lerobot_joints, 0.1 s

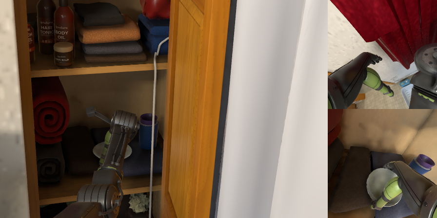R joints 69 30 -2 38 28 -66 9, 702 -478 52, 22 28 -94, 89 -46 7, 96, tips 16 -19 119, 21 110 122, 4 112 122, -13 112 119, -28 105 101. L joints 92 134 -14 126 141 -109 18, 71 364 283, 0 0 -100, -100 0 0, 96, tips 15 12 123, 21 -106 124, 4 -106 125, -13 -107 122, -28 -104 102. Torso joints 426. Camera -782 -198 923, 86 -27 -43, -27 -96 4
{"right_j1.pos": 69.2, "right_j2.pos": 30.5, "right_j3.pos": -2.2, "right_j4.pos": 38.2, "right_j5.pos": 28.1, "right_j6.pos": -66.3, "right_j7.pos": 9.2, "right_grip.pos": 100, "right_thumb_x.pos": 16.0, "right_thumb_y.pos": -18.7, "right_thumb_z.pos": 119.1, "right_index_x.pos": 21.0, "right_index_y.pos": 109.7, "right_index_z.pos": 121.8, "right_middle_x.pos": 3.7, "right_middle_y.pos": 111.7, "right_middle_z.pos": 121.9, "right_ring_x.pos": -12.7, "right_ring_y.pos": 111.8, "right_ring_z.pos": 119.2, "right_little_x.pos": -28.1, "right_little_y.pos": 104.9, "right_little_z.pos": 101.4, "left_j1.pos": 92.3, "left_j2.pos": 133.8, "left_j3.pos": -14.0, "left_j4.pos": 126.4, "left_j5.pos": 140.8, "left_j6.pos": -109.0, "left_j7.pos": 18.2, "left_grip.pos": 100, "left_thumb_x.pos": 15.0, "left_thumb_y.pos": 12.0, "left_thumb_z.pos": 123.1, "left_index_x.pos": 21.1, "left_index_y.pos": -105.6, "left_index_z.pos": 124.2, "left_middle_x.pos": 4.0, "left_middle_y.pos": -106.2, "left_middle_z.pos": 125.3, "left_ring_x.pos": -12.6, "left_ring_y.pos": -106.9, "left_ring_z.pos": 121.5, "left_little_x.pos": -28.2, "left_little_y.pos": -104.4, "left_little_z.pos": 102.2, "t1.pos": 425.9}

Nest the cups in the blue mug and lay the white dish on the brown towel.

{"right_j1.pos": 70.2, "right_j2.pos": 30.0, "right_j3.pos": -2.6, "right_j4.pos": 39.4, "right_j5.pos": 27.6, "right_j6.pos": -68.1, "right_j7.pos": 10.0, "right_grip.pos": 100, "right_thumb_x.pos": 13.7, "right_thumb_y.pos": -14.8, "right_thumb_z.pos": 120.2, "right_index_x.pos": 20.3, "right_index_y.pos": 106.7, "right_index_z.pos": 122.9, "right_middle_x.pos": 3.9, "right_middle_y.pos": 108.1, "right_middle_z.pos": 122.5, "right_ring_x.pos": -12.8, "right_ring_y.pos": 107.6, "right_ring_z.pos": 121.0, "right_little_x.pos": -28.1, "right_little_y.pos": 104.8, "right_little_z.pos": 101.5, "left_j1.pos": 92.3, "left_j2.pos": 133.8, "left_j3.pos": -14.1, "left_j4.pos": 126.3, "left_j5.pos": 140.7, "left_j6.pos": -109.1, "left_j7.pos": 18.1, "left_grip.pos": 100, "left_thumb_x.pos": 15.0, "left_thumb_y.pos": 12.0, "left_thumb_z.pos": 123.1, "left_index_x.pos": 21.1, "left_index_y.pos": -105.6, "left_index_z.pos": 124.2, "left_middle_x.pos": 4.0, "left_middle_y.pos": -106.2, "left_middle_z.pos": 125.3, "left_ring_x.pos": -12.6, "left_ring_y.pos": -106.9, "left_ring_z.pos": 121.5, "left_little_x.pos": -28.2, "left_little_y.pos": -104.3, "left_little_z.pos": 102.2, "t1.pos": 425.9}
